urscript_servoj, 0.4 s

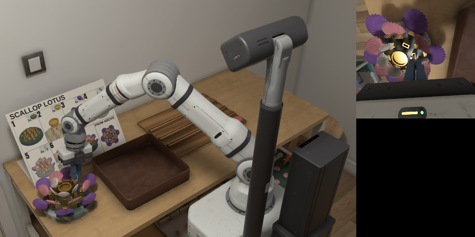R joints -36 43 87 11 47 31, 543 396 117, -3 15 -99, -3 -99 -15, 3. Torso joints 512. Base. Camera -575 844 1205, 62 -52 -59, -64 -77 0
servoj([-0.6362, 0.7570, 1.5120, 0.1943, 0.8196, 0.5334])
rq_move(247)
set_torso([0.512])
set_base([0.000, 0.000, 0.0000])

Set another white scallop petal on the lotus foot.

servoj([-0.6353, 0.7713, 1.5170, 0.1983, 0.7999, 0.5269])
rq_move(254)
